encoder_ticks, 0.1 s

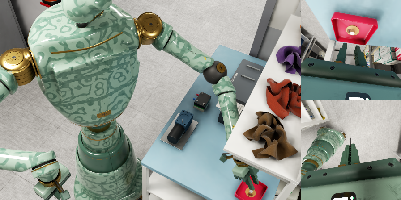R joints 83 57 -89 116 114 -103 -119, 407 -259 223, 0 0 -100, 50 -86 0, 3. L joints 59 44 -77 61 56 -52 70, 614 437 74, 52 23 -82, -38 92 2, 23. Torso joints 432. Base. Camera 954 -189 1296, -57 28 -77, 43 90 1
2988,2699,1041,3365,3341,872,693,3,2715,2554,1173,2740,2690,1455,2850,23,432,0,0,2048

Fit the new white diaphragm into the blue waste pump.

2989,2698,1040,3367,3342,871,697,0,2715,2555,1173,2741,2690,1457,2849,23,432,-5,9,2051
